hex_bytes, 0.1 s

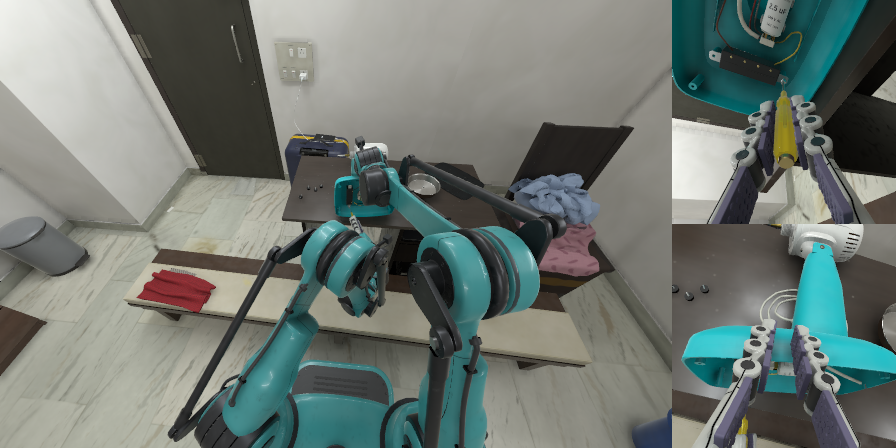R 93 554 713, 2 69 72, 100 -1 -2, 17. L 74 700 594, -20 19 96, 55 83 -5, 14. Camera 766, 0 77 64, 100 0 0

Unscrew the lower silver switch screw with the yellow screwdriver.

800800800800800800D9F8068007FD808801563FFF
